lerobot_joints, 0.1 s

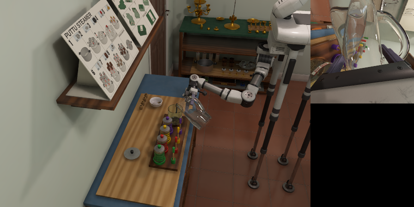R joints -77 70 82 98 2 -109 166, 707 458 981, 2 95 -33, -31 32 90, 104. Torso joints 642. Base. Camera 579 1915 2113, 18 -78 -60, -98 -21 -2
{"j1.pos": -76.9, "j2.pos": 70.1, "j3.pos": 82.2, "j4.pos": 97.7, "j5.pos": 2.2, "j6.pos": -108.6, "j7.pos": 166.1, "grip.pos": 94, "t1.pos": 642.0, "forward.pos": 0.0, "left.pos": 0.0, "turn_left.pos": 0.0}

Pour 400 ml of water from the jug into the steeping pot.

{"j1.pos": -75.8, "j2.pos": 73.7, "j3.pos": 86.5, "j4.pos": 96.2, "j5.pos": 1.1, "j6.pos": -110.2, "j7.pos": 167.1, "grip.pos": 85, "t1.pos": 642.8, "forward.pos": 0.0, "left.pos": 0.0, "turn_left.pos": 0.0}
